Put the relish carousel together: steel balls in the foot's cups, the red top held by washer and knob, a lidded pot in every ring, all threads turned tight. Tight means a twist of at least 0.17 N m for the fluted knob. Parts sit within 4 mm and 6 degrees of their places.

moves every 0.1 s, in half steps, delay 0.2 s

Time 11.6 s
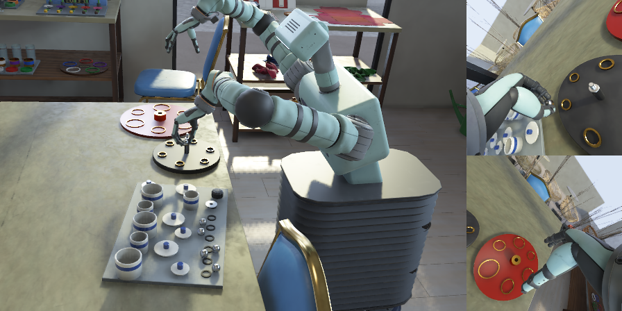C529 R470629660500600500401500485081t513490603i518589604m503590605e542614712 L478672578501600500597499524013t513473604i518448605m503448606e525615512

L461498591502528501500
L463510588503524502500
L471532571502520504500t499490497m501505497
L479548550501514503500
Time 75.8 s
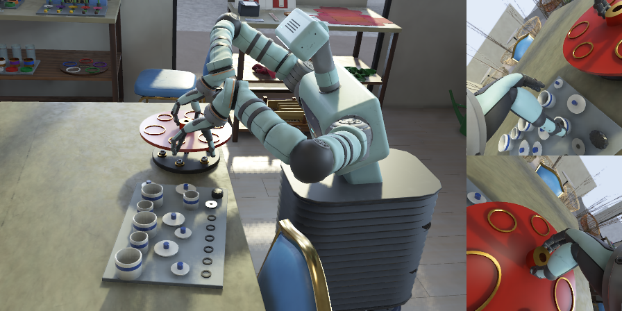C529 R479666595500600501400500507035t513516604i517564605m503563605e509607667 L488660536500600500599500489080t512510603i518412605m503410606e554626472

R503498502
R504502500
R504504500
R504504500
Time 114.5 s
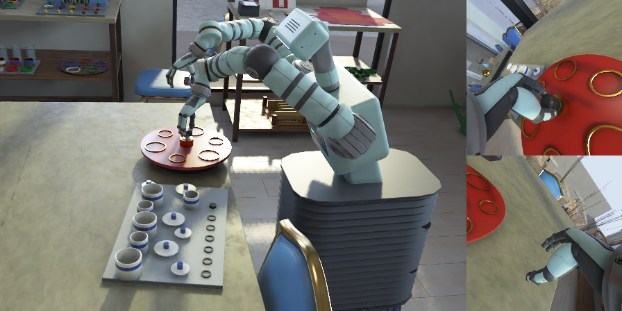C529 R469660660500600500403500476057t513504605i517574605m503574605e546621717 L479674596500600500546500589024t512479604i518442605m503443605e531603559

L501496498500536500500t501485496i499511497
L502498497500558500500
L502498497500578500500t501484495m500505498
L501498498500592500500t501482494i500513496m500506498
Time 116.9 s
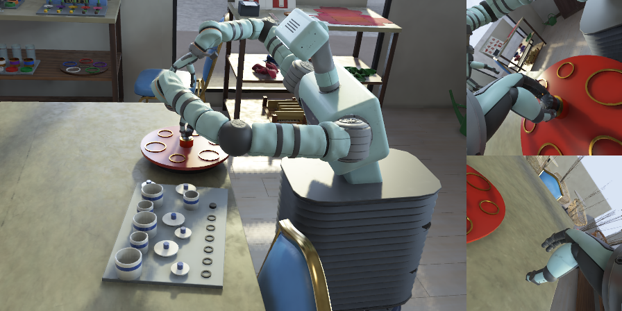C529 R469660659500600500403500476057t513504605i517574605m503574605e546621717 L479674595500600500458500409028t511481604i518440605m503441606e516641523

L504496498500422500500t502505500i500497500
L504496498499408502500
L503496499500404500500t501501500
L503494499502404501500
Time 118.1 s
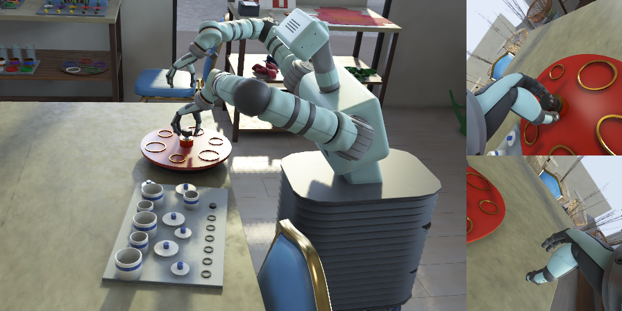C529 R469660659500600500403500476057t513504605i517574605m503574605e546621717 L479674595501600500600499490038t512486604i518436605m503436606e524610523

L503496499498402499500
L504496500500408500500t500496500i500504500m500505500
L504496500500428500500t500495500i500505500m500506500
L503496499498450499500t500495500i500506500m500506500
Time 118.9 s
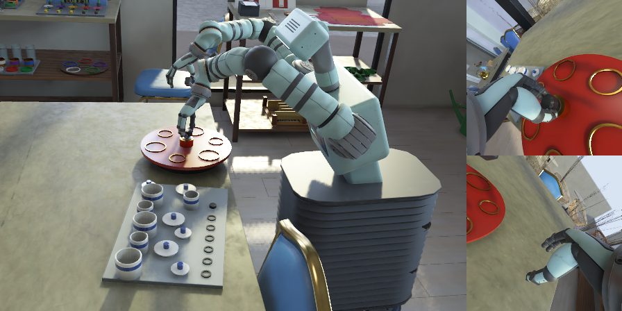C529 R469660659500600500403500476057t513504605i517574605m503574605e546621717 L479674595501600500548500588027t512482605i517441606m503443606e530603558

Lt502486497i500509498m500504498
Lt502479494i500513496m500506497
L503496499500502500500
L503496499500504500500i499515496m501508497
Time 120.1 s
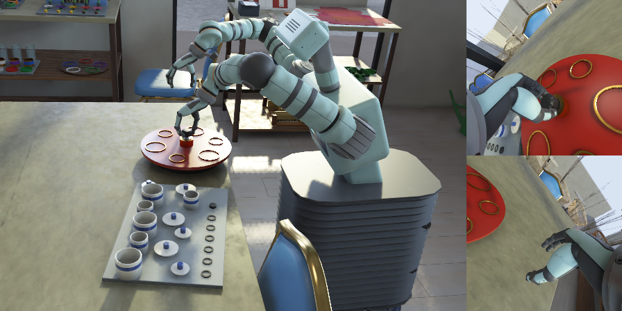C529 R469660659500600500403500476057t513504605i517574605m503574605e546621717 L479674595500600500593500537024t512480604i517442606m504444606e527603541

L505498499501598498500
L505498499503598499500
L505498499500598500500
L504498498500596500500
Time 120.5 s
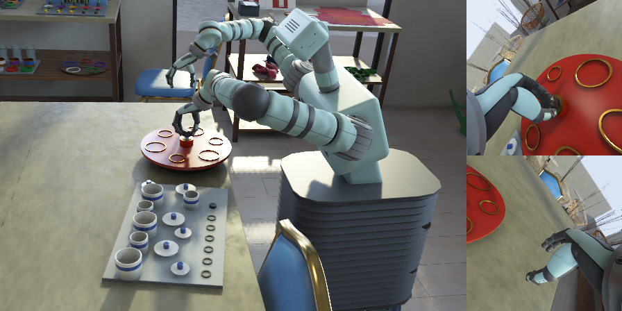C529 R469660659500600500403500476057t513504605i517574605m503574605e546621717 L479674595501600499593499463024t512479604i517442606m504444606e523614519

L504498498501596498500
L504498498501598498500
L504498498501598498500
L504498498499598497500
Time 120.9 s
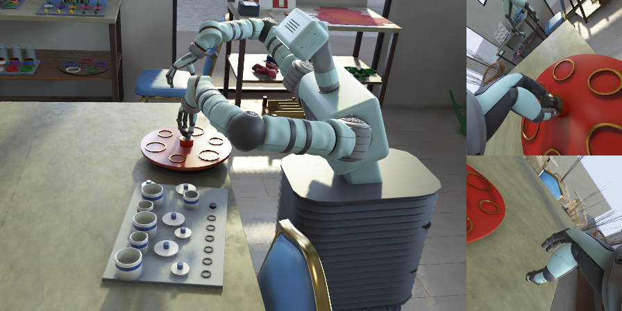C529 R469660660500600500403500476057t513504605i517574605m503574605e546621717 L479674595499600499543499410024t512479604i517442606m504444606e521629509

L505498499499594497500
L505498499501580498500
L504498498500558500500t501488497i500510497m500506498
Lt501497500i500502500m500501500
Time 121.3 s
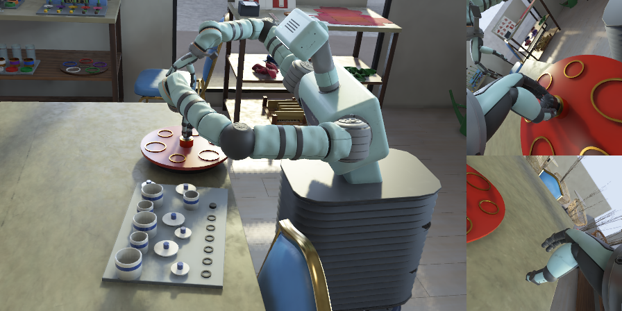C529 R469660660500600500403500476057t513504605i517574605m503574605e546621717 L479674596500600500472500404024t512479604i517442606m504444606e517640517

L504498498500500500500t500501500i500499500m500499500
L505498496500490500500t500501500i500498500m500498500
L504498498499482502500t501501500i500498500m500498500
L504498498499464502500t501502500i500498500m500498500e505492473
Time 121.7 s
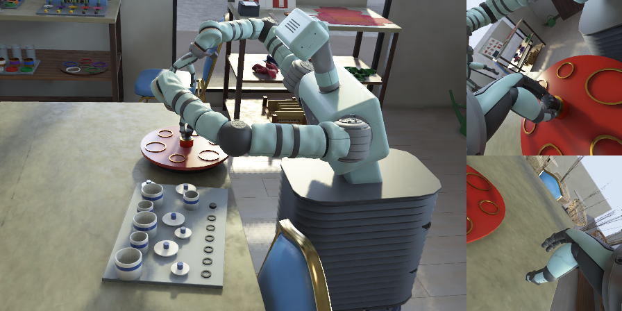C529 R469660659500600500403500476057t513504605i517574605m503574605e546621717 L479674595500600500457500410027t511481604i517441606m503443606e516641523

L504498498498444499500t501506500i500493500m500492500
L502496497500422500500i500495499m500494499
L501498498500408500500t501502500
L503496499502404501500i500500499
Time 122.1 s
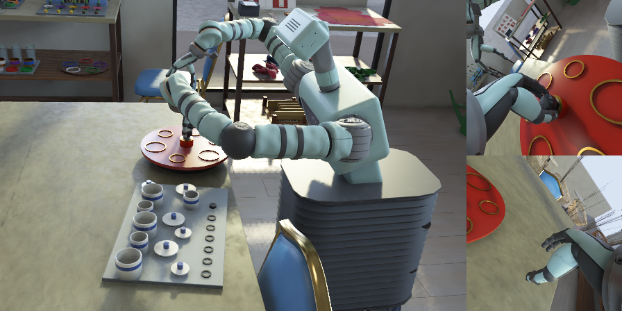C529 R469660659500600500403500476057t513504605i517574605m503574605e546620717 L479675595500600499490499401036t512485604i517436606m503437606e518639517

L504496500502404501500
L503496499500404500500
L501496498500404500500
L503496499502404501500
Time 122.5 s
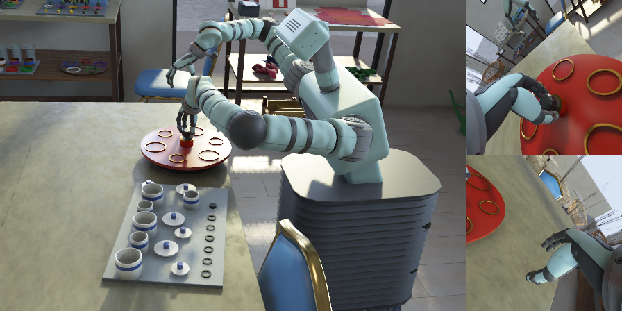C529 R469660659500600500403500476057t513504605i517574605m503574605e546620717 L480675595501600499559499420038t513486604i517435605m503435605e522628509

Re492502498 L503494499502402501500e507436570
L501494498500402500500
L501496498500402500500
L503496499497402501500
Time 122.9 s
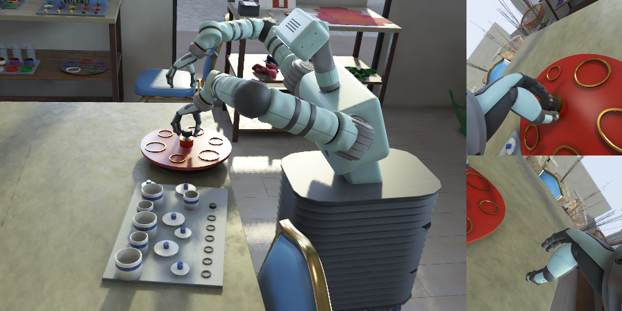C529 R469660659500600500403500476057t513504605i517574605m503574605e546621717 L480675595501600500598499481038t513486604i517435605m503435605e524612519

L503496499497402501500
L503496499500402500500
L504496500500408500500t500496500i500503500m500504500
L503496502498428499500t500495500i500504500m500505500
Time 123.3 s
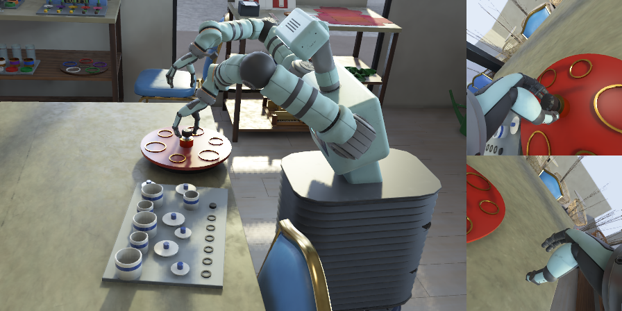C529 R469660660500600500403500476057t513504605i517574605m503574605e546621717 L479675595500600501585499553038t513486604i517435605m503435605e527602541

L503496502498450499500i500504500m500505500
L503496499500470500500t500496500i500504500m500505500
L504496498500486500500t500496500i500504500m500505500
Lt500501500i500504500m500505500
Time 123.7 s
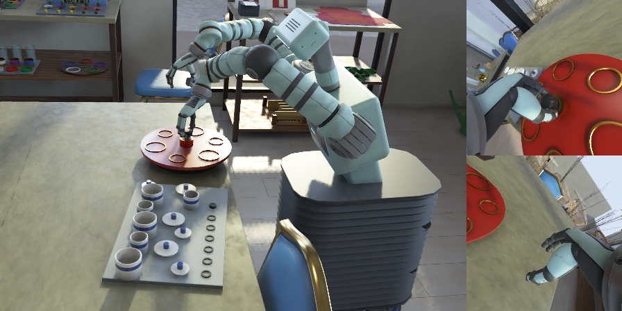C529 R469660660500600500403500476057t513504605i517574605m503574605e546621717 L479674595500600500549499587029t513482604i517439605m503440605e530602557

Li500499500m500505500
Lt500494499i500502500m500501500
L503498499t501486497i500506498m500502498
hold
L503498499500504500500t501487497i500507498m500504498
L501496498500514500500t501487497i500508499
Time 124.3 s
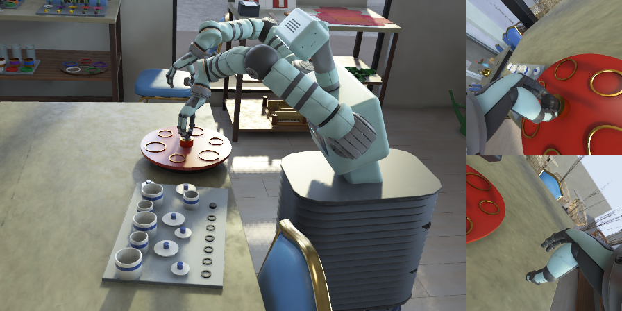C529 R469660659500600500403500476057t513504605i517574605m503574605e546621717 L479674595501600500546500589025t513480604i518441605m503443605e531603559

L502496497502534501500m500505499
L502498497502556501500t501487497i499509498
L501498498500578500500t502485496i499510497
L501498498500592500500t502483495i499511497m501506498
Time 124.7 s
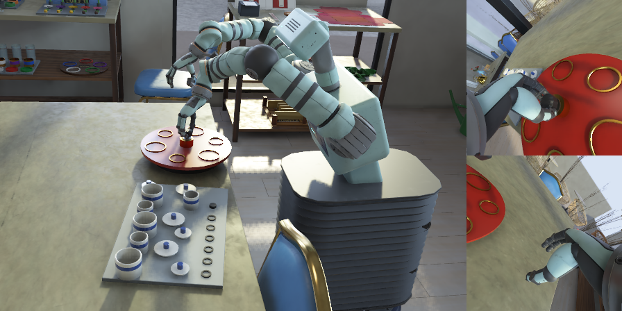C529 R469660660500600500403500476057t513504605i517574605m503574605e546621717 L479674595500600500558499582024t512479604i518441605m503444605e530602555

L504498498500598500500t502482495i500511497
L503498499501598498500
L503498499501598498500
L503498499502598501500
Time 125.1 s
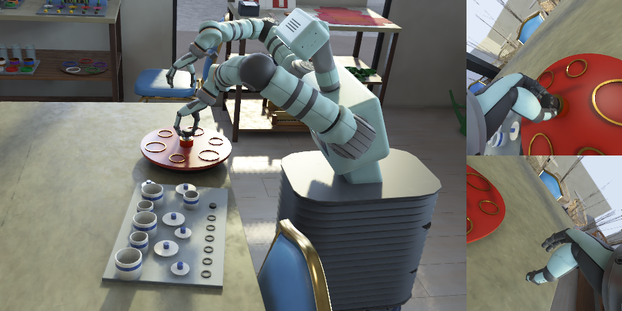C529 R469660659500600500403500476057t513504605i517574605m503574605e546621717 L479674595500600499596500528024t513479604i517441605m503444605e526603536

L503498499503598499500
L503498499501598498500
L503498499500596500500
L503498499500598500500
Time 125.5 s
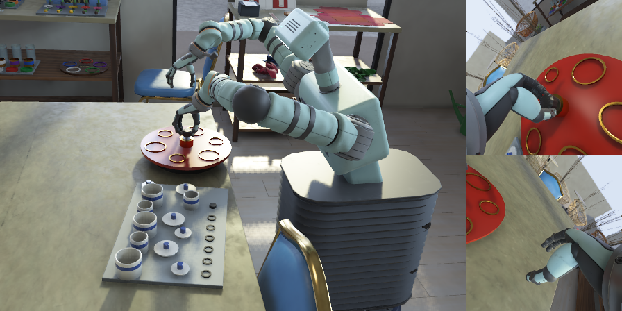C529 R469660659500600500403500476057t513504605i517574605m503574605e546621717 L479674595501600500589499454024t512479604i518441605m504443605e523617515

L504498498500598500500
L504498498500598500500
L503498499500600500500
L505498499502596501500
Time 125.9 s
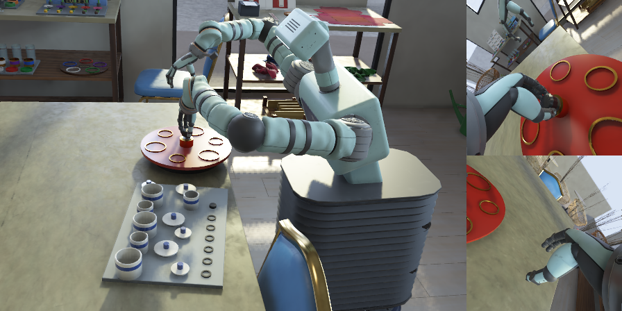C529 R469660660500600500403500476057t513504605i517574605m503574605e546621717 L479674595501600499534499406024t512479604i518441605m504443605e521631509

L505498499502578501500
L505498499500556500500t502489497i500508498m500505498
Lt501497500i500502500m500501500
L504498498499500502500t500501500i500499500m500499500
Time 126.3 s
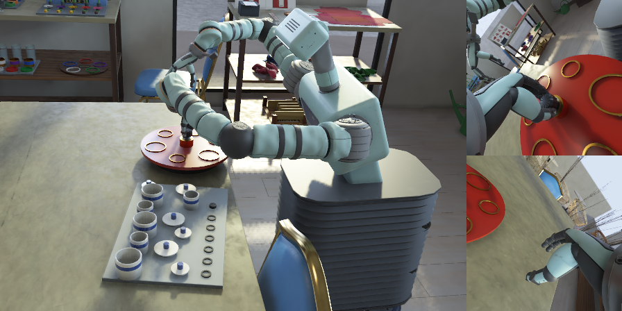C529 R469660660500600500403500476057t513504605i517574605m503574605e546621717 L479675595500600500466500406024t512479604i518441605m504443605e517641520

L504498498499492502500t501501500i500498500m500498500
L504498498497484501500t501501500i500498500m500498500
L504498498498464499500t501502500i500497500m500497500
L504498498500442500500t501505500i500495500m500494500
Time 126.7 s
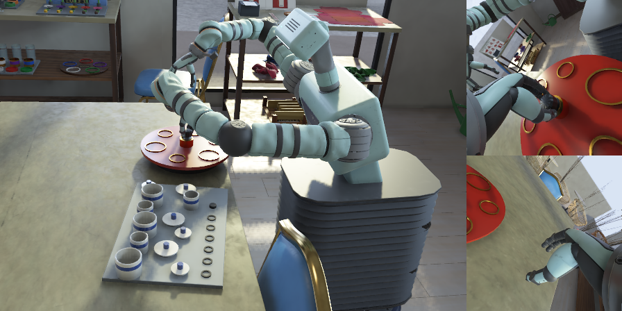C529 R469660659500600500403500476057t513504605i517574605m503574605e546621717 L479675595500600500458500409028t511481604i518440605m503442605e516641523

L502496497500422500500i500497500
L501494498499410502500
L503496499501406503500t500501500
L504496500502404501500
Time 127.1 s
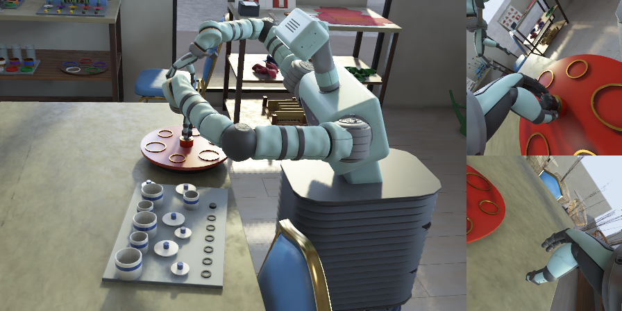C529 R469660659500600500403500476057t513504605i517574605m503574605e546621717 L479675595501600499499499400036t512485604i518436605m503436605e518638513

L503496499503402499500
L503496499500404500500
L501496498500404500500
L501494498502402501500
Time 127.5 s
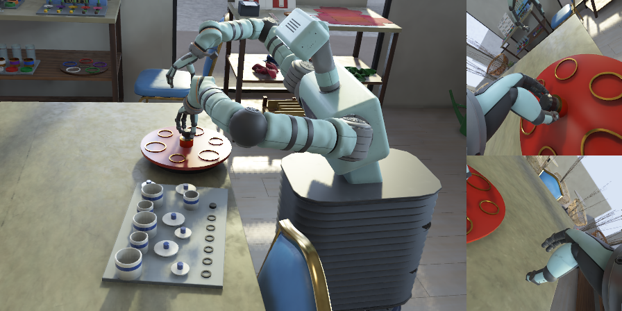C529 R469660660500600500403500476057t513504605i517574605m503574605e546621717 L479675595501600499567499425038t512486604i518436605m503435605e522624509

L503494499500402500500
L501496498497402501500
L501496498497402501500
L503496499499402502500
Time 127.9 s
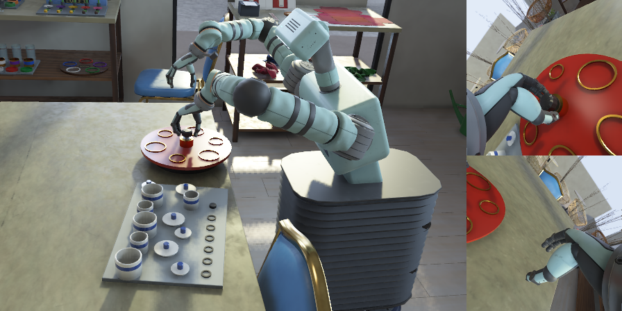C529 R469660659500600500403500476057t513504605i517574605m503574605e546621717 L480675595501600501600499490038t512486604i518436605m503435605e523610523

L503496499499402502500
L504496500500408500500t500496500i500504500m500504500
L503496502500428500500t500495500i500505500m500505500
L503496502498450499500t500495500i500505500m500505500
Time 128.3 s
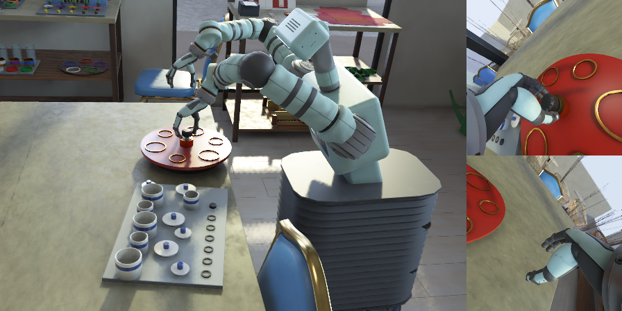C529 R469660660500600500403500476057t513504605i517574605m503574605e546621717 L479675595500600500579500561038t512486604i518436605m503435605e527602546

L504496500500470500500t500496500i500505500m500505500
L504498498500486500500t500496500i500505500m500505500
Lt501501500i500499500m500505500
Lm500503500
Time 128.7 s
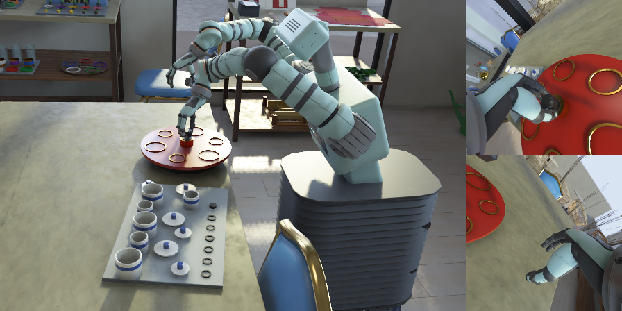C529 R469660660500600500403500476057t513504605i517574605m503574605e546621717 L479675595500600500548500588028t512482604i518441605m503441605e530603558

Lt501493499i499505499m500501499
Lt501486497i499510498m500503498
Lt501488497
Lt501487497i500510498m500505499
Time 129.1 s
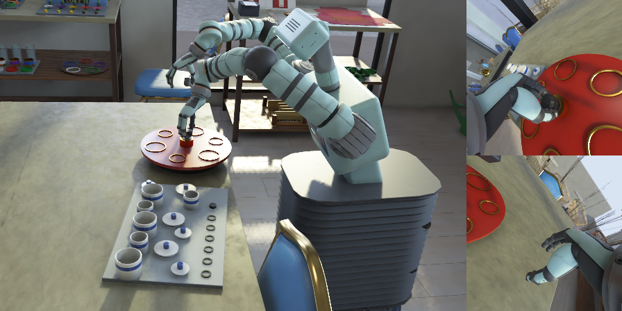C529 R469660659500600500403500476057t513504605i517574605m503574605e546621717 L479675595500600500546500589026t513481604i518442605m503444605e530603558

L503496499500502500500t501487497
L503496499500508500500
L503496499500524500500t501486497m501505498
L501496498500544500500i499511497
L502498497501568498500t502485496
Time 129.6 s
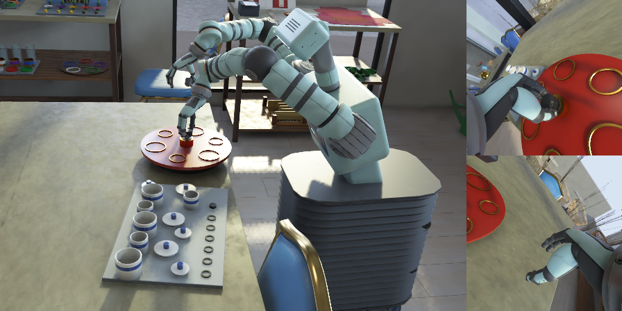C529 R469660659500600500403500476057t513504605i517574605m503574605e546621717 L479675595500600500551500586024t512480604i518442606m503444605e530603558

L503498499503588499500t502483495i499512496m500506498
L503498499502596501500t502482495i500513496
L503498499500596500500
L503498499501596498500
